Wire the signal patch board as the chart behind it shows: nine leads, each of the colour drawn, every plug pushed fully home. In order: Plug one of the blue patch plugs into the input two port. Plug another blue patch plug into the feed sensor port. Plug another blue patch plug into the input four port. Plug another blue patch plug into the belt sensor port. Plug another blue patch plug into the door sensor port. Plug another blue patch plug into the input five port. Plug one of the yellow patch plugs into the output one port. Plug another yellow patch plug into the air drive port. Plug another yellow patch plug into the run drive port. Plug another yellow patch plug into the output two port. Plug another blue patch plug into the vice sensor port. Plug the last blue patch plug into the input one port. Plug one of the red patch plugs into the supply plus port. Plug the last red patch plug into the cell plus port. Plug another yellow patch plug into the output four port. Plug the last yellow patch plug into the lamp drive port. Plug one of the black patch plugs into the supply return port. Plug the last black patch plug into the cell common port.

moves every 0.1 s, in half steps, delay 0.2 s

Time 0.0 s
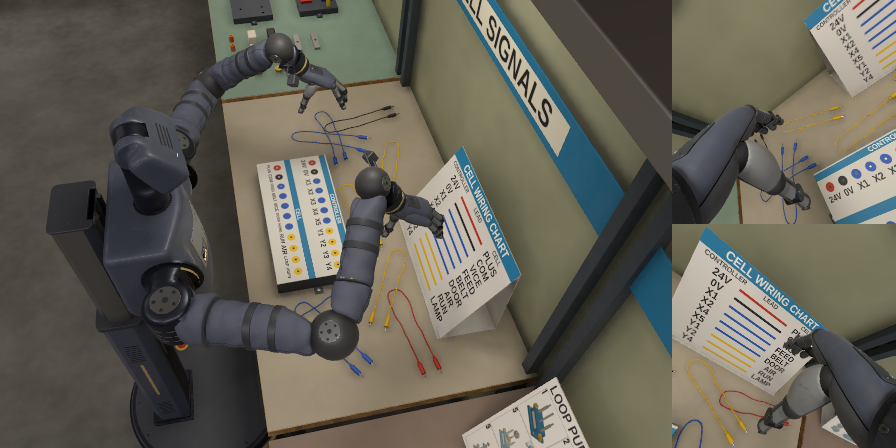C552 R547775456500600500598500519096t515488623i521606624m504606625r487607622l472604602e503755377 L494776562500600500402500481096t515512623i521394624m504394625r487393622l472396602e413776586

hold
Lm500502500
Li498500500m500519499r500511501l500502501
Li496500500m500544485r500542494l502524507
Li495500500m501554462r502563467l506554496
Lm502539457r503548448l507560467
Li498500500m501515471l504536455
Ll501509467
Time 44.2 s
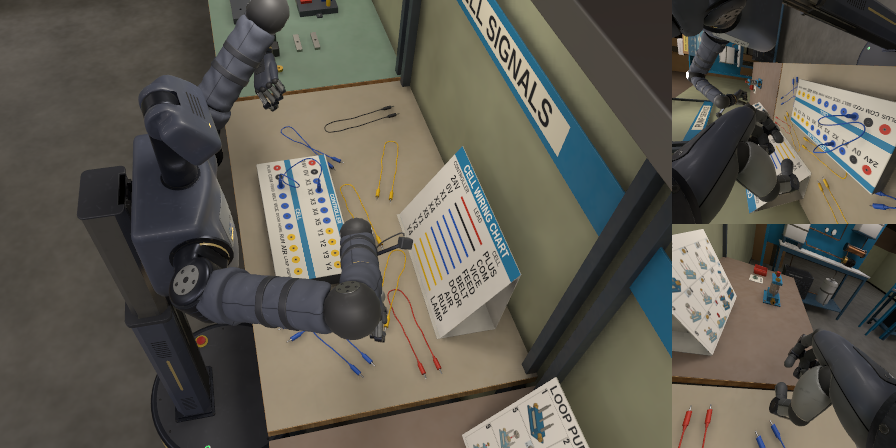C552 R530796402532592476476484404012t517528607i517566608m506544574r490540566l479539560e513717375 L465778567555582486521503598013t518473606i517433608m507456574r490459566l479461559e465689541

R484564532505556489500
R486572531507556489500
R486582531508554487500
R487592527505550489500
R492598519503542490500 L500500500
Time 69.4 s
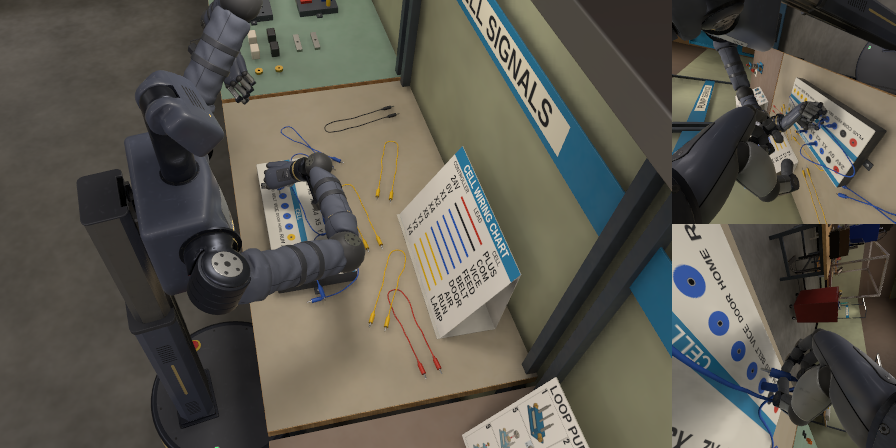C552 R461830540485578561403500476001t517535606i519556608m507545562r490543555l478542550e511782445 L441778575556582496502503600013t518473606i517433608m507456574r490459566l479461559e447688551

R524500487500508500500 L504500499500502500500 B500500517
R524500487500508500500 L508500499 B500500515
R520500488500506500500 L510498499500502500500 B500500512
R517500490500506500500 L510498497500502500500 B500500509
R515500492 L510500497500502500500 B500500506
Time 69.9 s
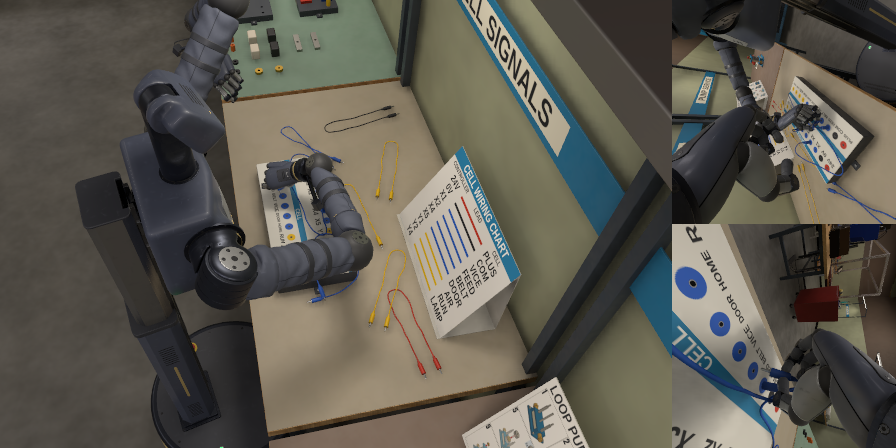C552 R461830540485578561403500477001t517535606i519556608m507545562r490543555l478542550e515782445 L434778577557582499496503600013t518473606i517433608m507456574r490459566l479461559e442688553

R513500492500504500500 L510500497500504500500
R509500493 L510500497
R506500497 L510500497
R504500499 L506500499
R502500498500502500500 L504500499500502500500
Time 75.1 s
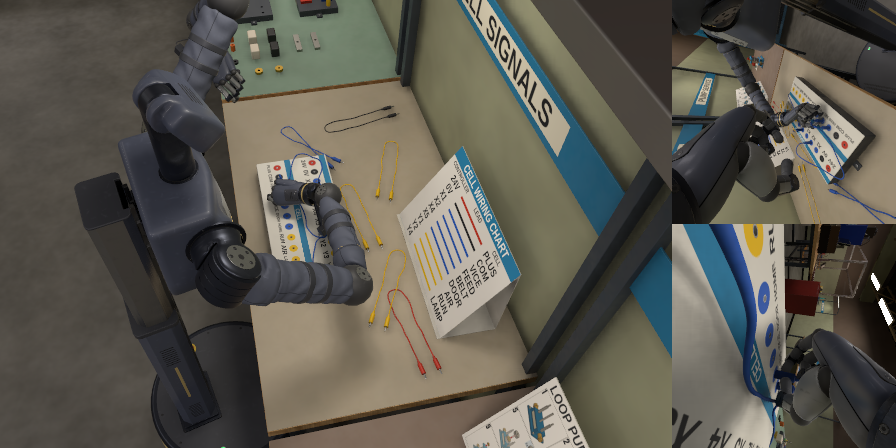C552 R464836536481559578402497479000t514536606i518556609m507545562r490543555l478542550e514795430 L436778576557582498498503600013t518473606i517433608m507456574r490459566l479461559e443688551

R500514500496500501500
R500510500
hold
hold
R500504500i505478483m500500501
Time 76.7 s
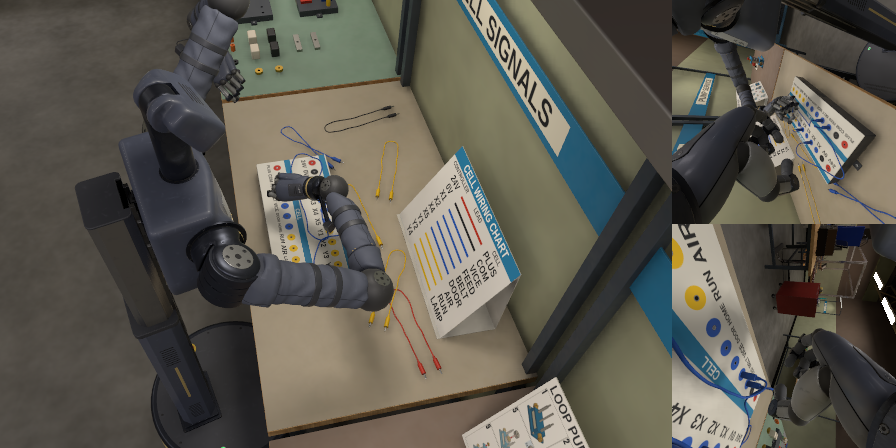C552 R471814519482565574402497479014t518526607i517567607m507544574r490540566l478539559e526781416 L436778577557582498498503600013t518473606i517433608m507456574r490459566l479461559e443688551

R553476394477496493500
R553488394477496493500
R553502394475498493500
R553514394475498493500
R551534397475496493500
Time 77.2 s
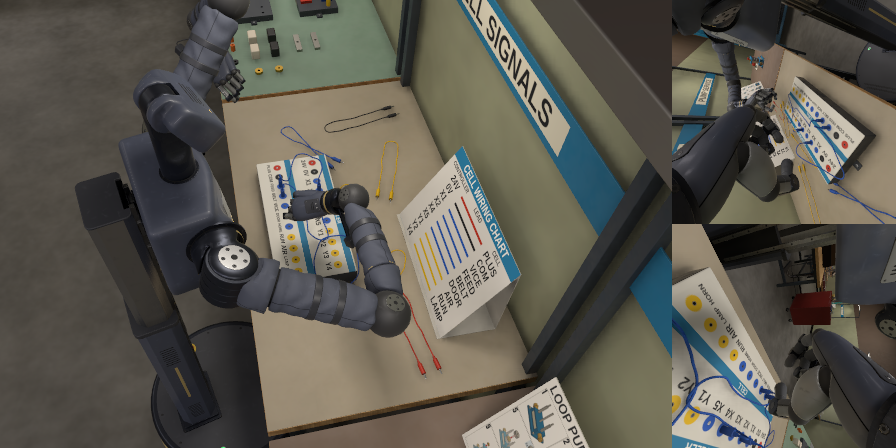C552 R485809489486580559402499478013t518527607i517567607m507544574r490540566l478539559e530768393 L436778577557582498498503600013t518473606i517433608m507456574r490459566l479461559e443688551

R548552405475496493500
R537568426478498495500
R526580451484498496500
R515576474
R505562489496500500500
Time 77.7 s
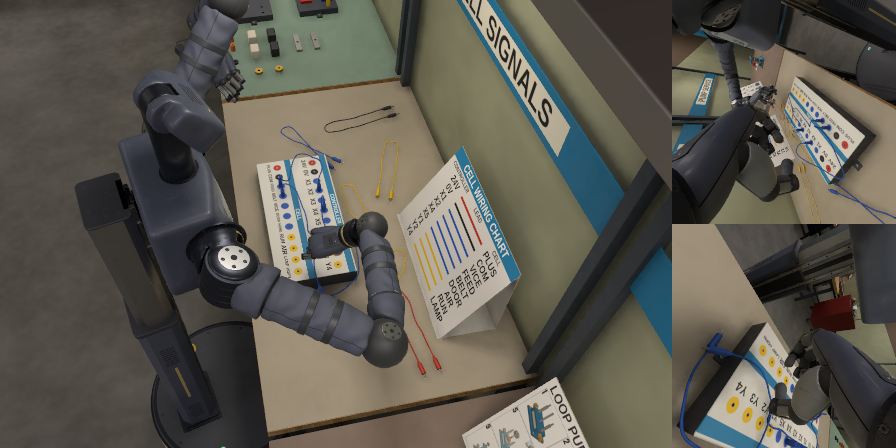C552 R496824467490590542403500476013t518527607i517567607m507544574r490540566l478539559e527768379 L436778576557582498498503600013t518473606i517433608m507456574r490459566l479461559e443688551

R500536496
hold
hold
R500500500
R500500498498498498500
R499504490493492495500
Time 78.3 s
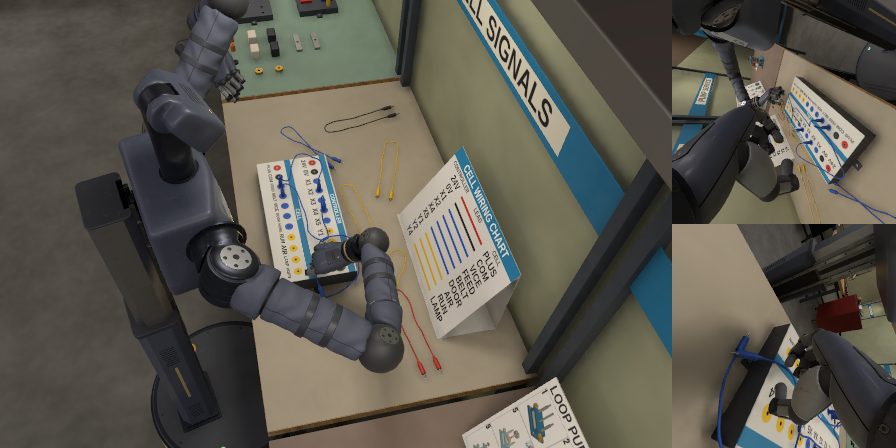C552 R497832465490591541403500476013t518527607i517567607m507544574r490540566l478539559e526771378 L436778576557582498498503600013t518473606i517433608m507456574r490459566l479461559e443688551

R496508481485486492500
R495510479477482489500
R494512481473478489500
R496514483471476488500
R496516485471476486500
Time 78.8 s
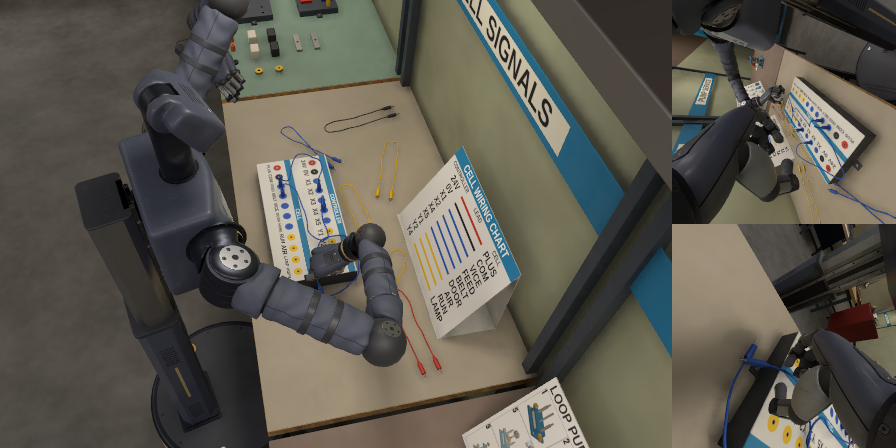C552 R496834461492596528406502465013t518527607i517567607m507544574r490540566l478539559e528769385 L436778576557582498498503600013t518473606i517433608m507456574r490459566l479461559e443688551

R497516492471476486500
R497518494473478487500e510494568
R497520496479484489500
R498524498487488492500
R498526498492494497500
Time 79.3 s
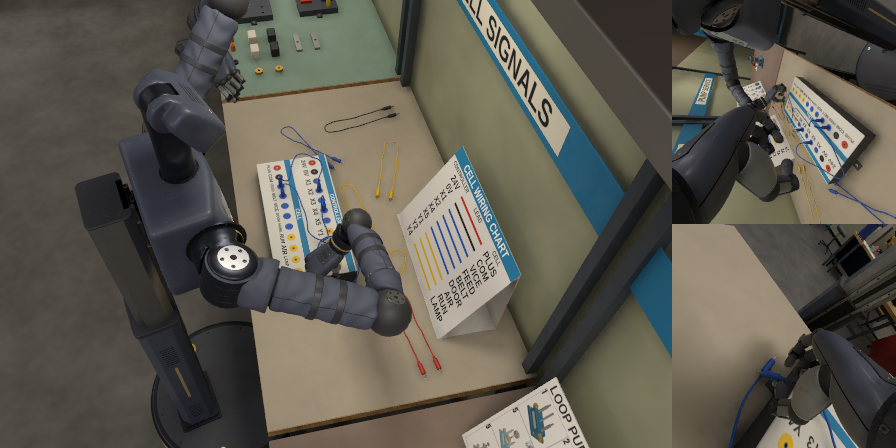C552 R496839457501600501417501445013t518527607i517567607m507544574r490540566l478539559e531768402 L436778577557582498498503600013t518473606i517433608m507456574r490459566l479461559e443688551

R500524498
R500514498
hold
hold
Rt500503500i501496501
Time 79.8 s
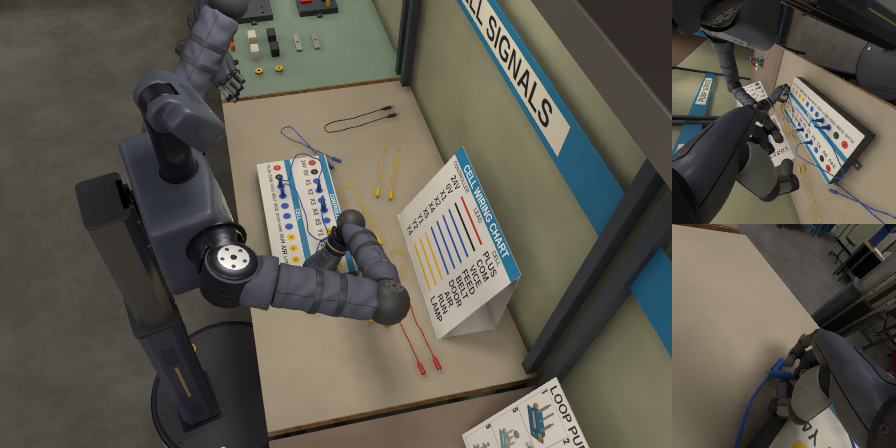C552 R496844456503600497419500442013t518527607i517567607m507544574r490541566l478539559e531771404 L436778576557582498498503600013t518473606i517433608m507456574r490459566l479461559e443688551

Rt500504500
Ri501495500
Rt500503500i500494500
Ri500495500
Rt500502500i501495500
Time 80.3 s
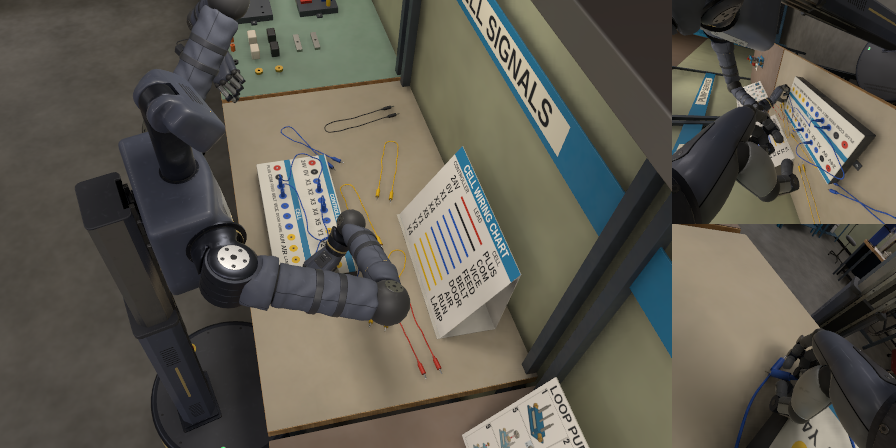C552 R496844456503600497419500442007t518531607i518562608m507544574r490541566l478539559e531771404 L436778576557582498498503600013t518473606i517433608m507456574r490459566l479461559e443688551

R500502500t500503500i501494500
Rt500503500i501495500
Rt500504499i500495499
Ri501495499
Rt500503500i501495499
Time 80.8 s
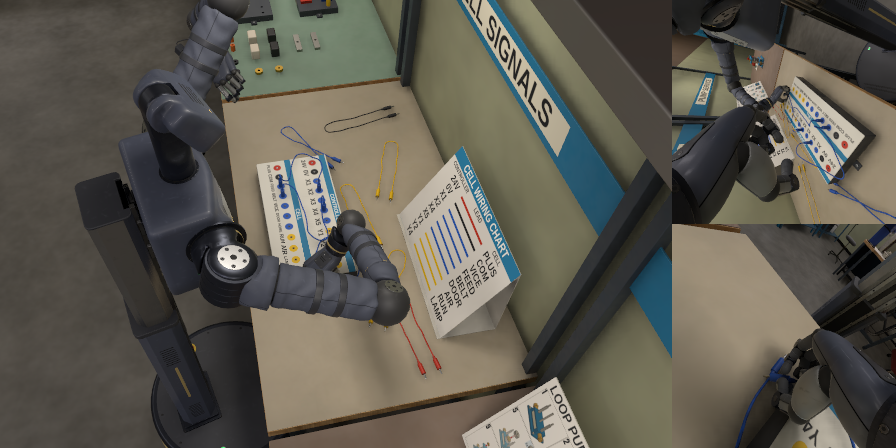C552 R496844456503600497419500442000t518535607i519553608m507544574r490541566l478539559e531771404 L436778576557582498498503600013t518473606i517433608m507456574r490459566l479461559e443688551

Rt499503500
Rt499500500i500499499
Rt500504498i500495497m500500499r500500499l501500499
Rt501505497i501495496m500500497r500500498l501500498
Ri501495497
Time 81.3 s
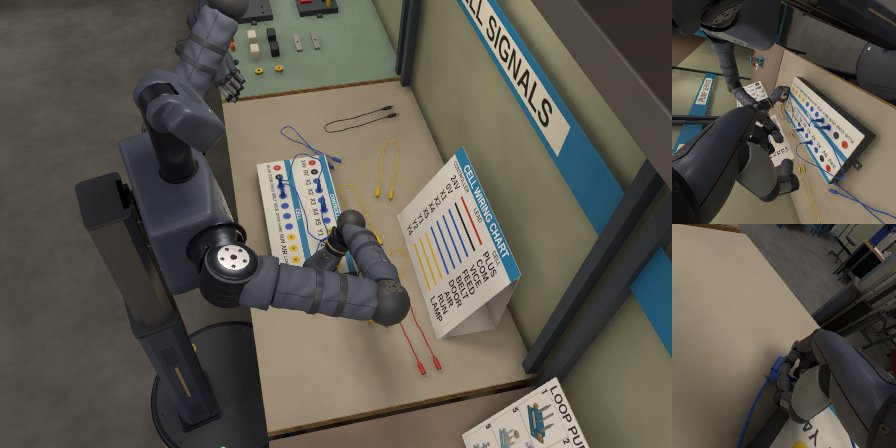C552 R496844456503600497419500442000t517537607i520549608m507544574r490541566l478539559e531771404 L436778576557582498498503600013t518473606i517433608m507456574r490459566l479461559e443688551

Rt501501499i500501499
Rt500494501i497510500m500500501r500500501l500500501
Rt500491500i497517501m499500503r500500502l500500502
Rt499491501i497515501
Rt500494500m500500501
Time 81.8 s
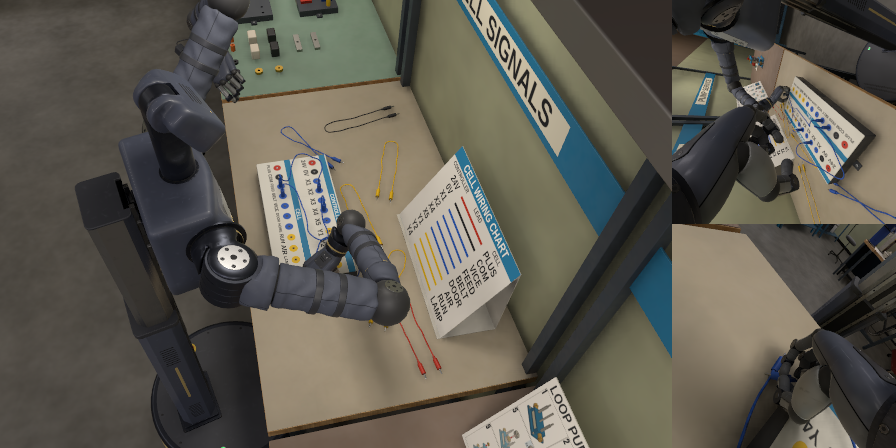C552 R496845456503600497419500442000t518535606i520554607m507544572r490540565l479539558e531771404 L436778577557582498498503600013t518473606i517433608m507456574r490459566l479461559e443688551

Rr500500501
hold
Rr499500501
hold
hold
Rr500500501
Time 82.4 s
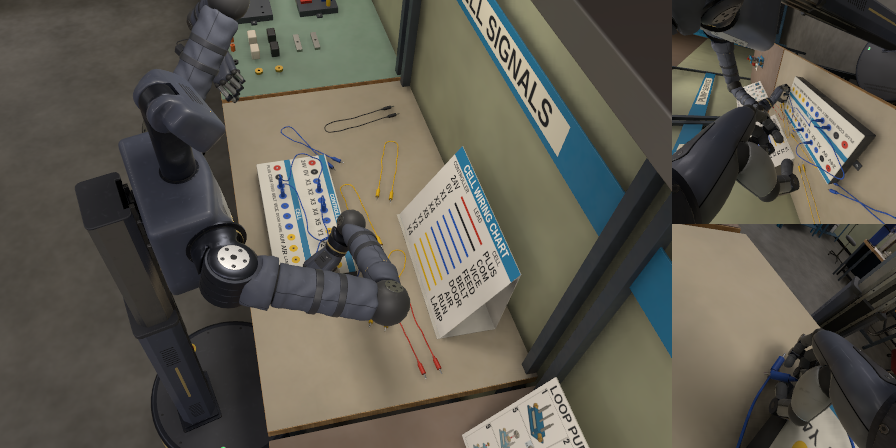C552 R496844456503600497418500442013t517527606i517566608m506544574r490540566l479539559e531771404 L436778577557582498498503600013t518473606i517433608m507456574r490459566l479461559e443688551

R498496500
R498482500
R500468502
R501462512
R499460524r500500499
R498460530
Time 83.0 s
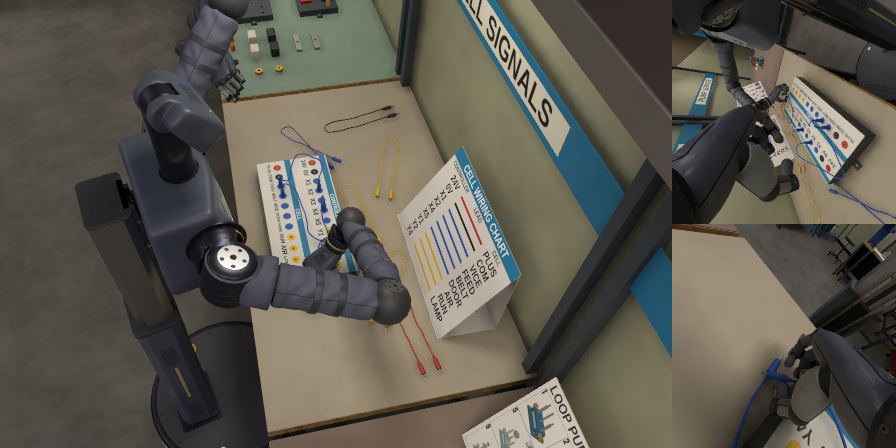C552 R496840457503600497418500442013t517527606i517566608m506544574r490540567l479539559e531768404 L436778576557582498498503600013t518473606i517433608m507456574r490459566l479461559e443688551

R499464528
R498478518
hold
hold
hold
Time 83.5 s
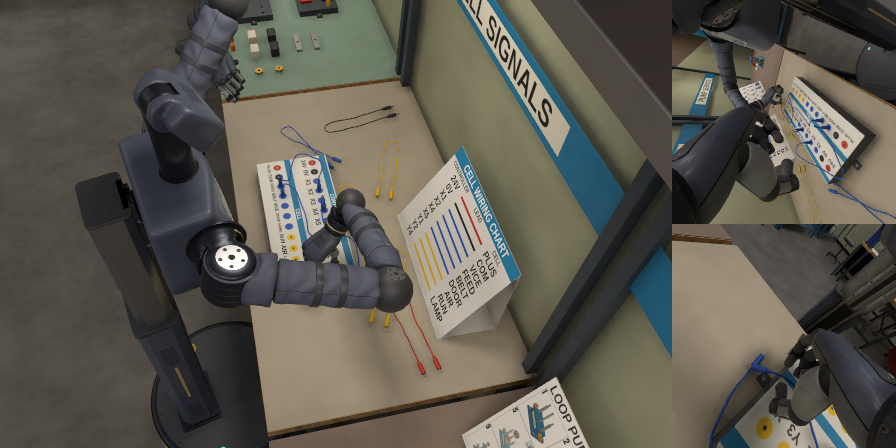C552 R495831463503600497419500442013t517527606i517566608m506544574r490540566l479539559e532765409 L436778577557582498498503600013t518473606i517433608m507456574r490459566l479461559e443688551

R497514488505498505500
R495530477513498510500
R495540471518496514500
R499544474520496515500
R500542482517498512500
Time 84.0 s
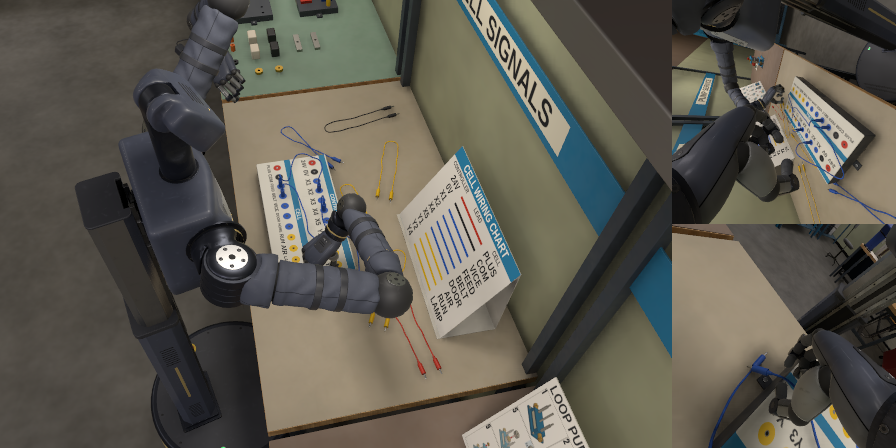C552 R494836460498600503419500441013t517527606i517566608m506544574r490540566l479539559e531769402 L436778577557582498498503600013t518473606i517433608m507456574r490459566l479461559e443688551

R499536492511498507500
R498528498
R500522500
R500512500500500500500
hold
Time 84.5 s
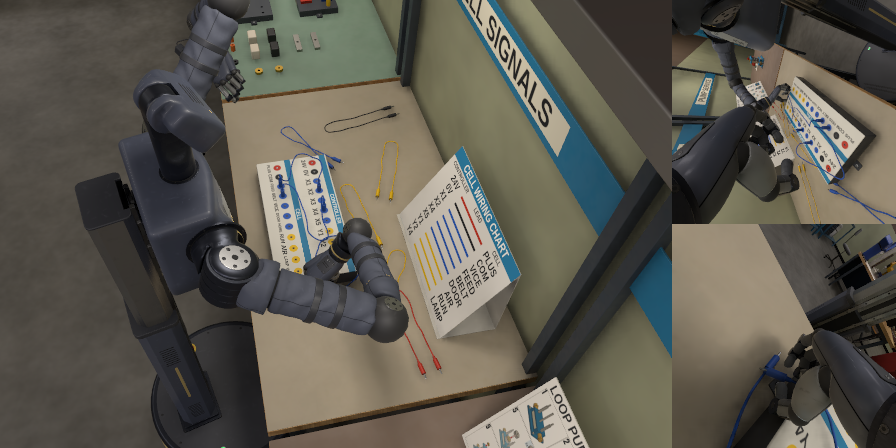C552 R494845457490599514421500439013t517527606i517566608m506544574r490540566l479539559e529774396 L436778577557582498498503600013t518473606i517433608m507456574r490459566l479461559e443688551

Rr500500501
hold
Rt500504500i500496500
Rt500505500i500495500
Ri501495500
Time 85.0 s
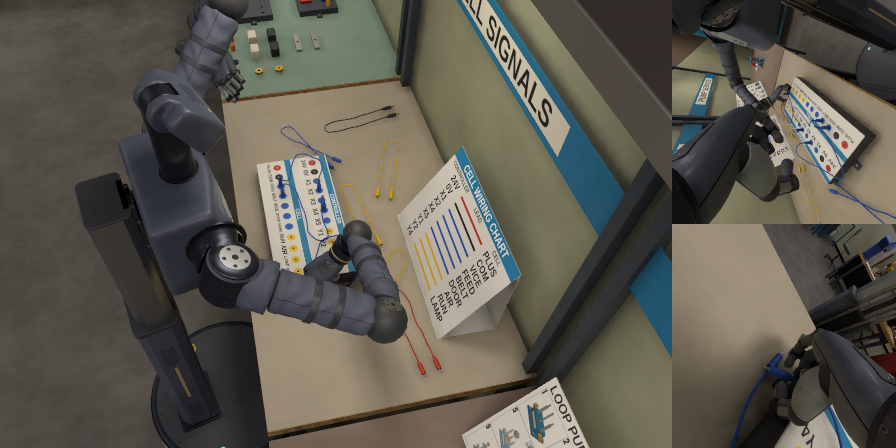C552 R494846457490599514421500439013t518527606i517566608m506544574r490540566l479539559e529774396 L436778576557582498498503600013t518473606i517433608m507456574r490459566l479461559e443688551

Ri501495500
Rt500502500i501495500
Rt500502500i500495500
Rt500503500i500495500
Rt500502498i500496498
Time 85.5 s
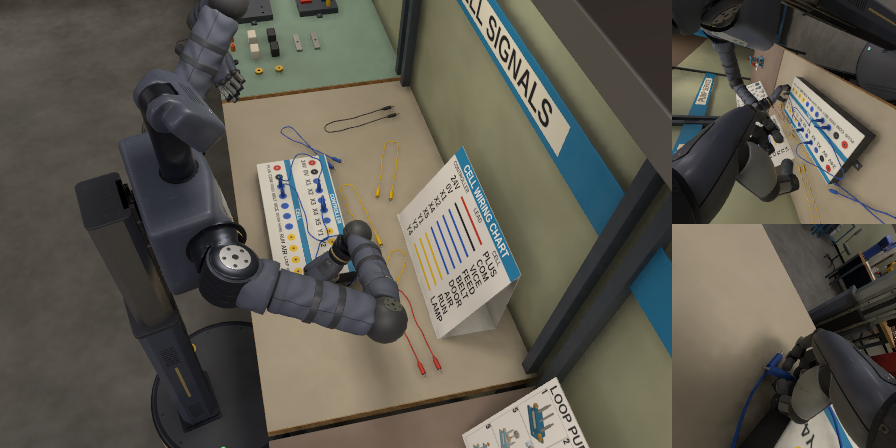C552 R494846457490599514421500439003t518533606i519558608m506544574r490540566l479539559e529774396 L436778576557582498498503600013t518473606i517433608m507456574r490459566l479461559e443688551

Rt501510494i502489493m500500498r500501498l500500498
Rt502518490i504483489m500500497r500500497
Rt503519490i504483489m500500497r500500497l501500497
Rm500500497r500500497
Ri504482488m500500497r500500497l501501498
